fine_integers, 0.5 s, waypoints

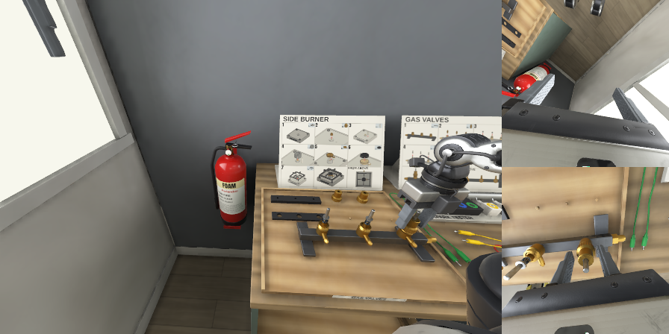R 197 -561 100, 0 0 -100, -42 -91 0, 44. L 455 101 476, 0 0 -100, 0 100 0, 110. Base. Head -29 32. Camera 119 -43 464, 75 -41 -52, -48 -88 0
19695,-56062,9999,-30648,6827,-25,4430,45496,10064,47648,-16,31408,-19,11000,0,0,0,-5008,5513

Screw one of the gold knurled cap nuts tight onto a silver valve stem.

19703,-56074,9787,-29971,-9350,-9,4429,45490,10081,47653,-16,31409,-16,11000,-2,-3,-3,-5008,5513
